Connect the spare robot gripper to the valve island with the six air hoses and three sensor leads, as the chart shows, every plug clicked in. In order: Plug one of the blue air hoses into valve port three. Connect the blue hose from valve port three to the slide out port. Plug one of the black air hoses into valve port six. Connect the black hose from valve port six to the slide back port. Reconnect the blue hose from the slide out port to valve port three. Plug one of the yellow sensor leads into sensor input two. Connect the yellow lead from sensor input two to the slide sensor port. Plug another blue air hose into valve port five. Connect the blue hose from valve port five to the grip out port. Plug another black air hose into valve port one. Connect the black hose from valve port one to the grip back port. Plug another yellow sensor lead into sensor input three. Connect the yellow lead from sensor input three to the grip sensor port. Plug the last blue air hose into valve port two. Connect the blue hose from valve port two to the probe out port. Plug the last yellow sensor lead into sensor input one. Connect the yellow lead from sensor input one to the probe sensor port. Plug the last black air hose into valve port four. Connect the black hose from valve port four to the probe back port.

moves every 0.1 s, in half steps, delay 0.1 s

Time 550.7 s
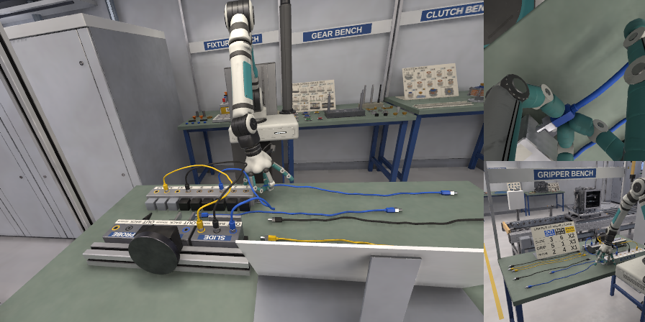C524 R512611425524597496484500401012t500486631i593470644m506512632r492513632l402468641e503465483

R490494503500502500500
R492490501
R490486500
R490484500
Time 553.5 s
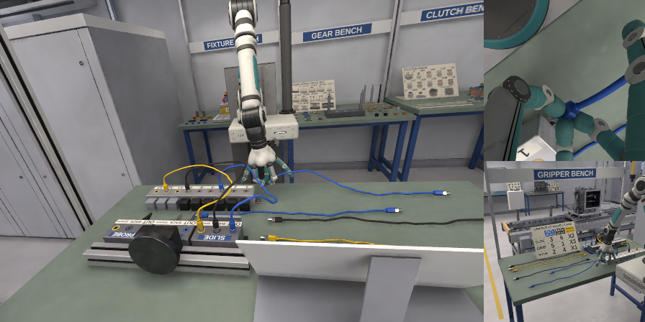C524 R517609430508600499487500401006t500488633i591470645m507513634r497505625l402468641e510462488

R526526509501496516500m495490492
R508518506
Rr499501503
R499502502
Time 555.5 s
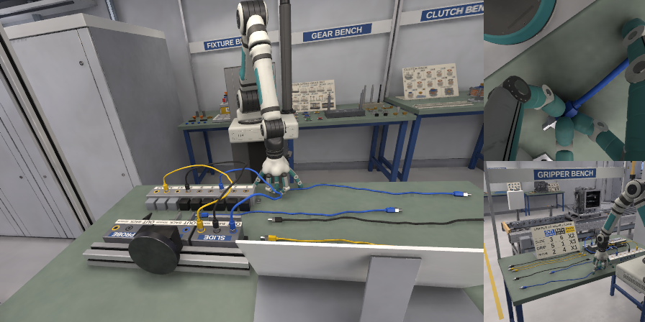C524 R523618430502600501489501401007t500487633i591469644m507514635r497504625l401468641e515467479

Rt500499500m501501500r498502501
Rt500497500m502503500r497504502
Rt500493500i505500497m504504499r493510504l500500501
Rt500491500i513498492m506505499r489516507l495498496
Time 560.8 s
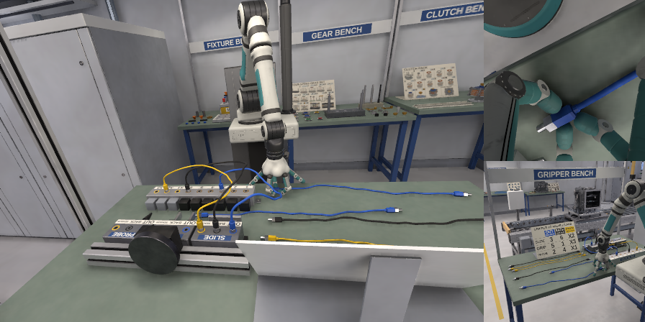C524 R523620432500600500501500400019t500482632i612463630m510514633r490514633l389464631e515467478

Rt500499500m499498500r501498500
Rt500502498i500500499m499498498r501498498l499499499
Rt500506495i498501502m497496495r503496495l502500502
Rt500509494i495502504m496495495r504494495l506502505
Ri494502505m497495496r503495496l507502506
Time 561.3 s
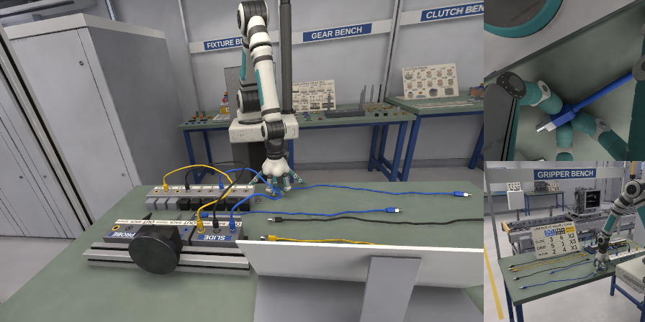C524 R523620432500600500501500400015t500484632i609465633m508512631r492512632l390464631e515467478

Ri494502505r503494496l506502505
Ri494502505l506502505
Ri494502505l507502505
hold
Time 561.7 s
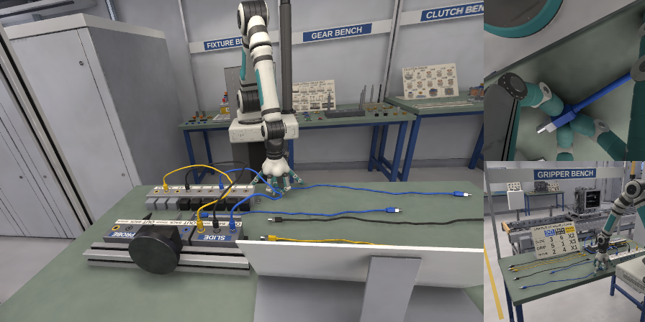C524 R523620432500600500501500400014t500484632i605466636m507512631r492512632l395466636e515467479

hold
R497494500t500509493i495502504m498493496r504492494l506502504
R496486499498500499500t500510493
R491476496498504493500m497493496r504491494l506502504
R486466492497510488500l507502504
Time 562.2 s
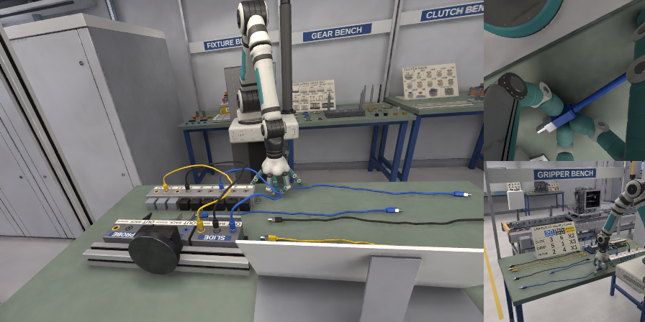C524 R523618432501600500500500400013t500484632i601467639m508511631r493512631l400467640e514466481

R477460488498516479500
R470462483498518473500t500511492r503492495l505502503
R468470479498518473500m498493496l504502502
R471482478498514479500m495493494r505492494
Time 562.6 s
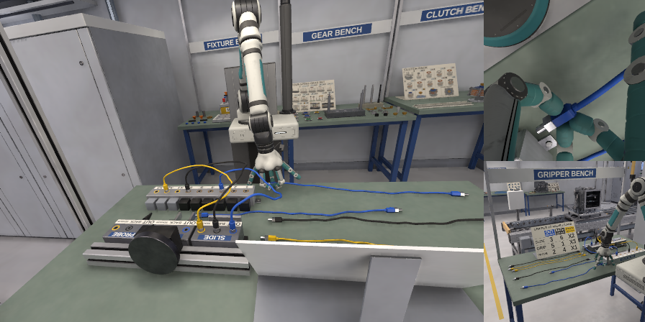C524 R518610428517599497489499401012t500484632i600468640m507511631r493511631l407470643e507463485

R478492483498508489500
R484498491l502501501
R492500497
hold
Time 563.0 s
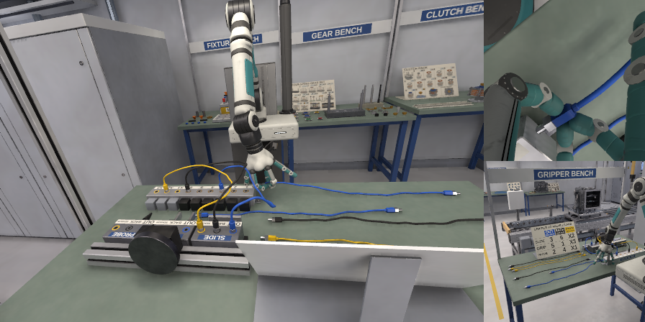C524 R514609425524597496483500401012t500484632i600468640m507511631r493511631l410471645e505464484

hold
R498498503501500498500
hold
hold
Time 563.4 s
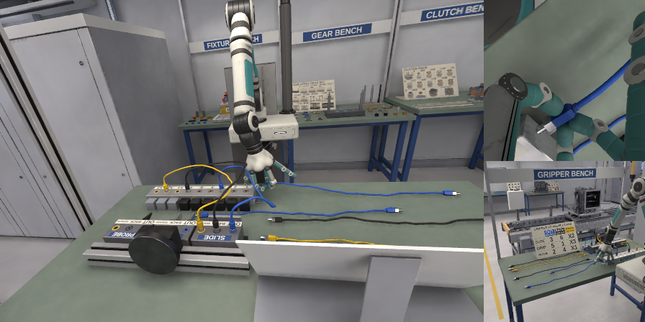C524 R514609425524597496483500401012t500484632i600468640m507511631r493511631l410471645e505464484

hold
R495506504
R488512506
R480510507
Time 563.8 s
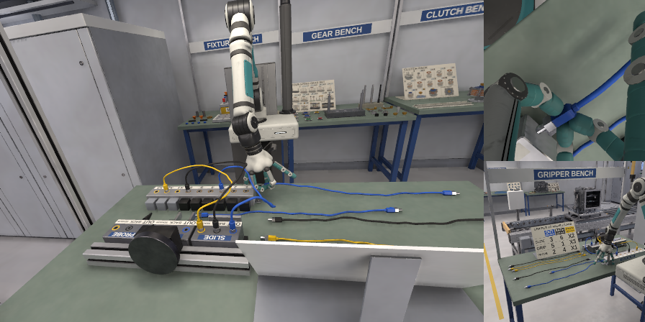C524 R513611425524597496484500401012t500484632i600468640m507511631r493511631l410471645e504464483

R477504508
R482498504
R490494500
R492490497
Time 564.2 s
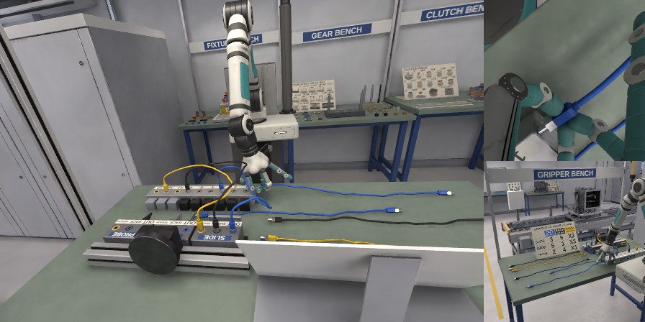C524 R510611425524597496484500401012t500485632i600468640m507511631r494511631l410471645e503465483

R491488498
R491484498
R490484500
hold
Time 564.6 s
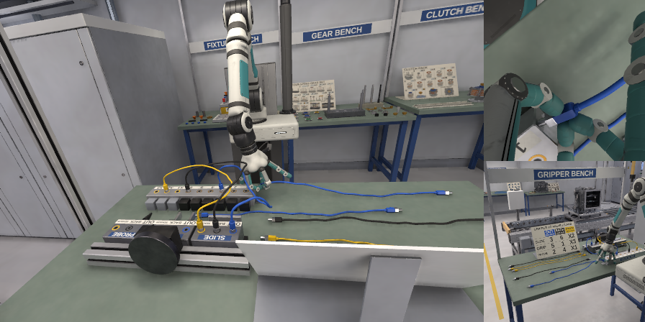C524 R509609425524597496483500401012t500485632i600468640m507511631r494511632l410471645e503464484

R493494500
hold
hold
hold
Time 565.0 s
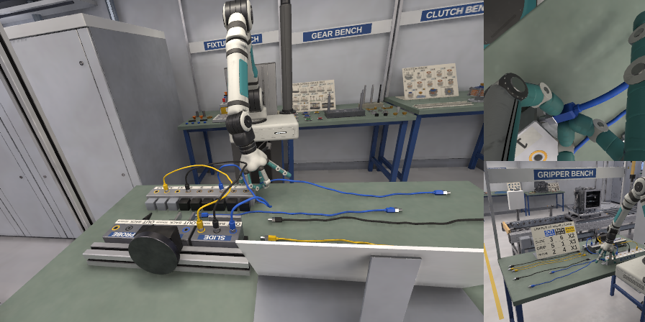C524 R509608425524597496483501401012t500484632i600468640m507511631r494511632l410471645e502464485

hold
R492492504
R491488506
R488486506
R485486506
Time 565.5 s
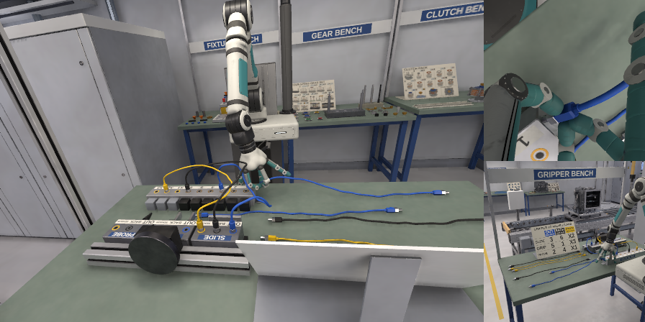C524 R509607426524597496483500401012t500485632i600468640m507511630r495512632l410471645e502463486

R485488506
R486490505
R490494503
hold
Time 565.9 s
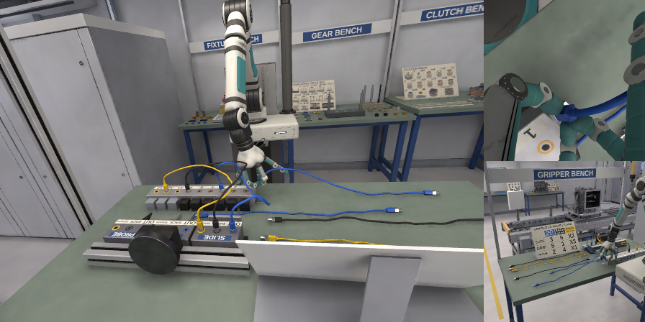C524 R507605426524597496483500401012t500484633i600468640m508510630r496512632l410471645e502462488

R496498502
hold
hold
hold
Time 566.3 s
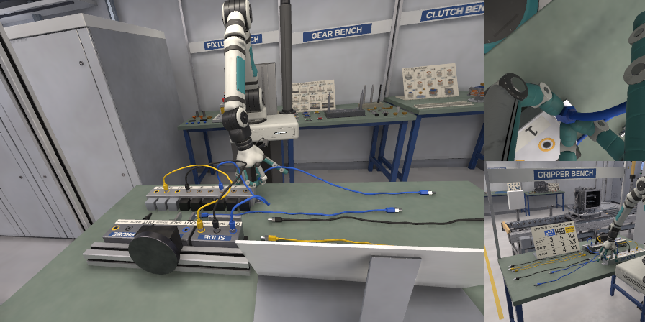C524 R507605426524597496483500401012t500484633i600468640m508510630r496512632l410471645e502462488

hold
R500496503
R505494506
R514488515
R522480524
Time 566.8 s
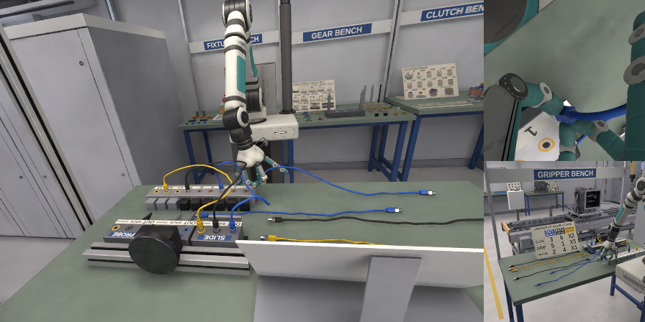C524 R507605427524597496483500401012t500484633i600468640m507511630r495512632l410471645e503461490

R521468538
R513458550
R490454553498504496500
R465456549496508495500
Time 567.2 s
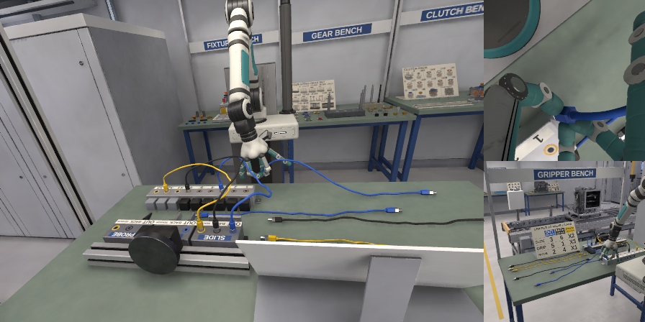C524 R511597435524597496483500401012t500484633i600468640m507511630r495512632l410471645e505457504

R440464540497514490500
R420474532497518488500
R408484526495522486500
R405490523496524485500
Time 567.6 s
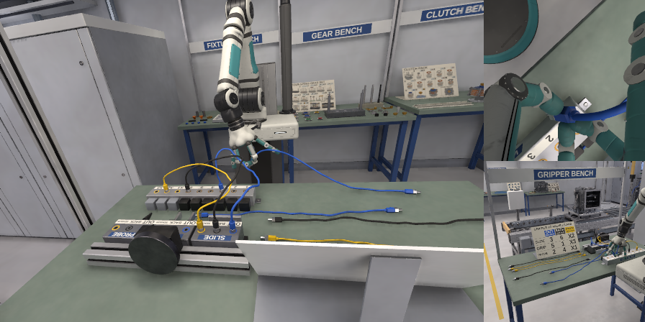C524 R498590443530595489472498404012t500484633i600468640m507511630r494512631l410471645e504456513

R406492519496520485500
R408496513498516486500
R410502502497508488500
R414510490498500489500
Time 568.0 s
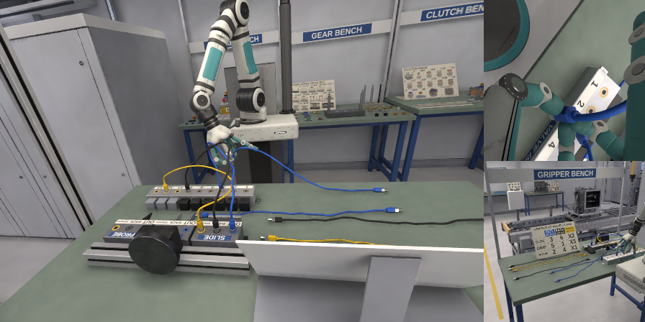C524 R478589446539590482459499409012t500484633i600468640m507511630r494512631l410471645e496457508

R427514477499496492500
R440516467499492494500
R456516462
R471514458500496500500
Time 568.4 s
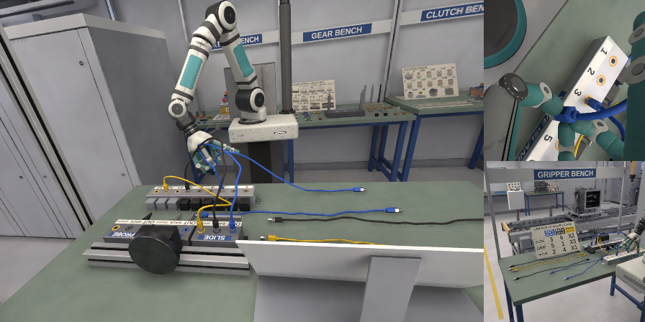C524 R463592441545587483462501407012t500484633i600468640m507511630r494512631l410471645e483462498

R481512456
R484512455
R483510462498502499500
R483508470
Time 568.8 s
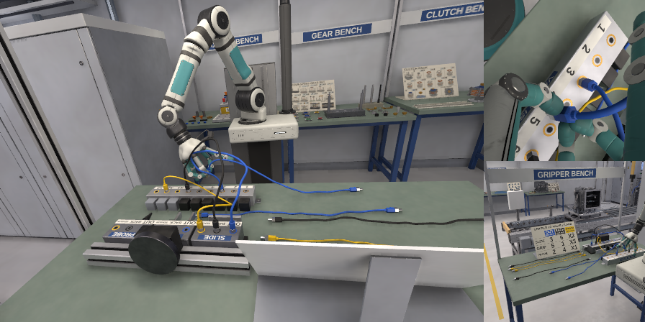C524 R459596431546587483463501407012t500484633i600468640m507511630r494512631l410471645e478466491

R477506480497504498500
R474504491497506498500
R471502498496510495500
R472500501496514492500
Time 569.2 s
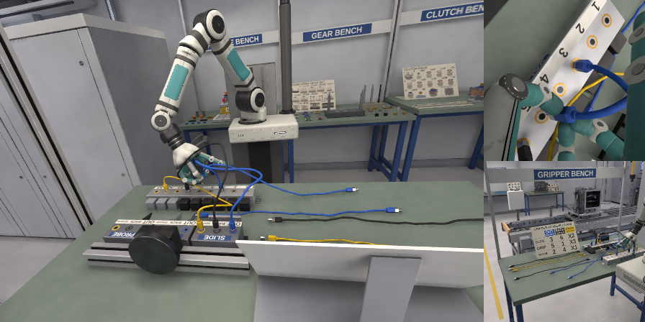C524 R454597428546586480460500408011t500484633i600468640m507511630r494512631l410471645e474469489

R476502499496520492500
R484504495495524494500
R495508494496524495500
R504510495496522495500
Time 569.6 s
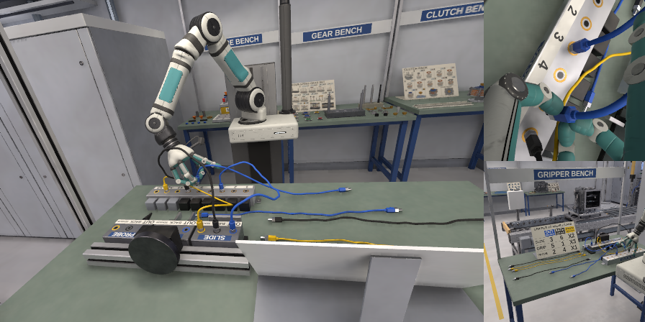C524 R450598426547583470447500415012t500484633i600468640m507511630r494512631l410471645e471470490

R510510497498514496500
R510508500
hold
hold
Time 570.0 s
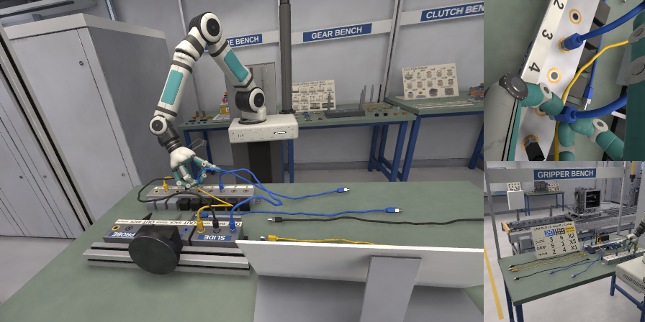C524 R451600425546582466440500420012t500484633i600468640m507511630r494512631l410471645e471470490

hold
hold
hold
hold
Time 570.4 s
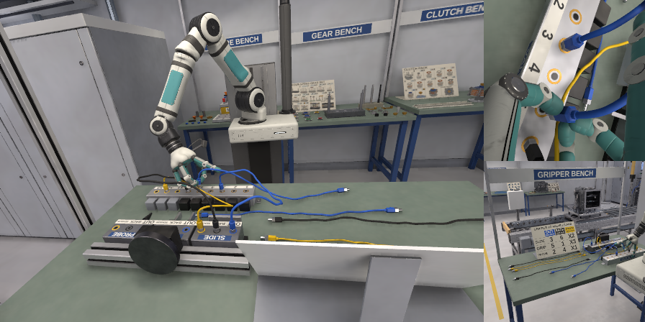C524 R451600426546582466440500420012t500484633i600468640m507511630r494512631l410471645e471470490

hold
hold
hold
hold
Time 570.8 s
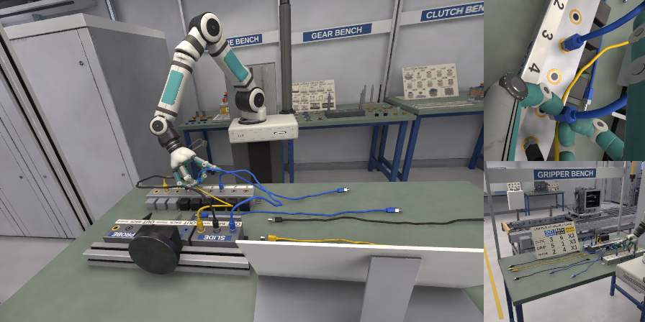C524 R451600426546582466440500420012t500484633i600468640m507511630r494512631l410471645e471470490

hold
R502510504501502498500
R502520504
R502518504
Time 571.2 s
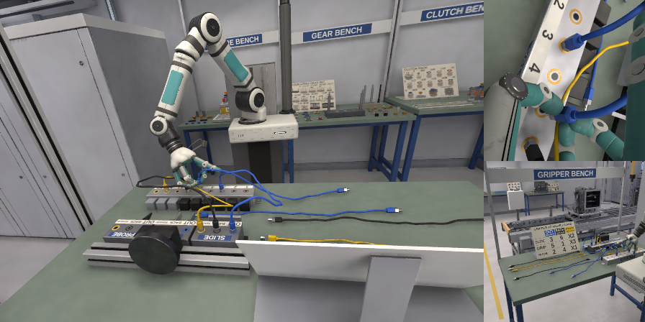C524 R451601426546582466440501420012t500484633i600468640m507511630r494512631l410471645e470471489

R500510503
R499506502500500497500
R498504503
R496504505
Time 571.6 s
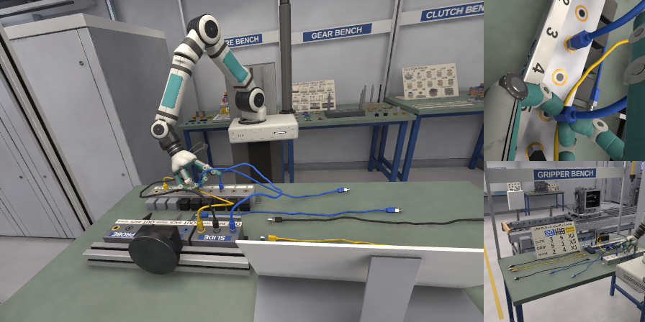C524 R451603426546582466440501420011t500484633i600468640m507511630r494512631l410471645e469472488

R498504506498500496500
hold
R496502505
R495504506500500500500
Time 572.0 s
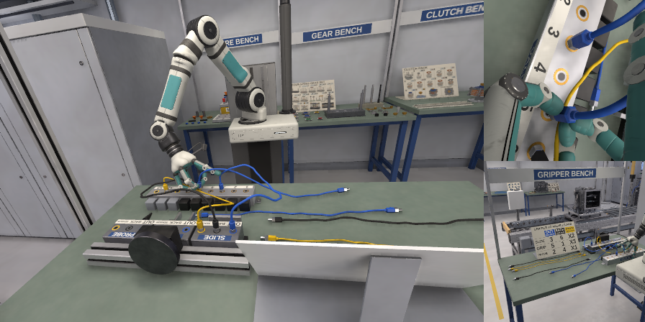C524 R451603426547581466440501420011t500484632i600468640m507510630r495512631l410471645e468472489

R492504507502500504500
R491504508504500505500
R491504508505500506500
R492504507507500508500
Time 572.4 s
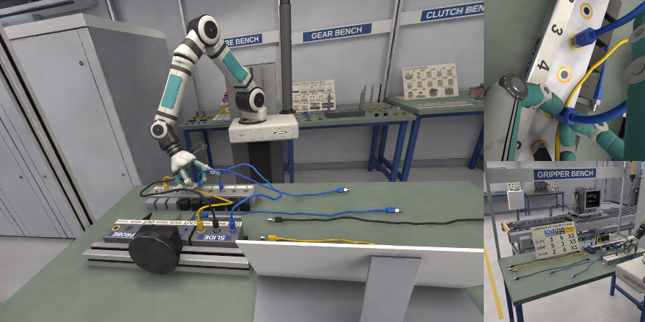C524 R450604427545583467440501420011t500485632i600468640m508510630r496512631l410471645e469471489

R494502505507500508500
R495502504504502505500
hold
hold
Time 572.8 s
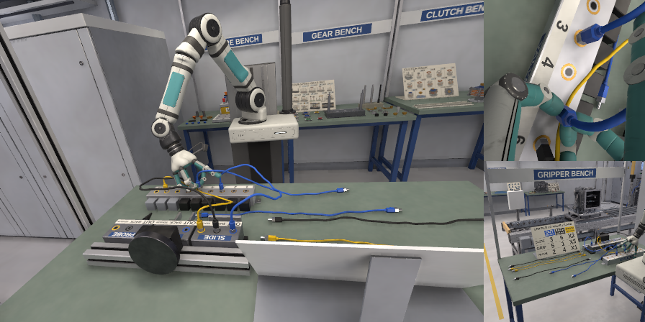C524 R449604427541586470440501420011t500485632i600468640m508510630r496512631l410471645e471470489

hold
R498502503504500498500t500513490m493492494r503489492l500499500
R499502502508500499500t500519484m490487489r506485487
R499506502m490487488r506484486
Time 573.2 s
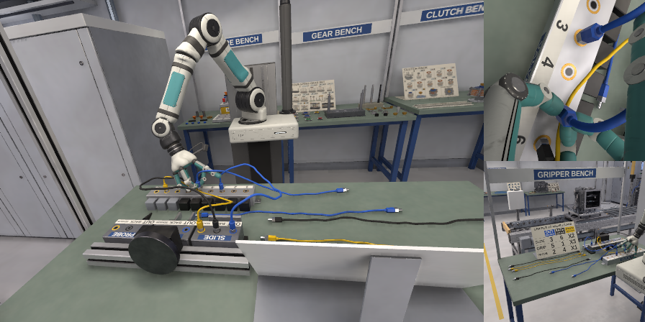C524 R449604427541587472440503420011t500485632i600468640m508510630r496512631l410471645e471471488

R498510503t500519483
R498514503r507484486
R498514503
R499516504
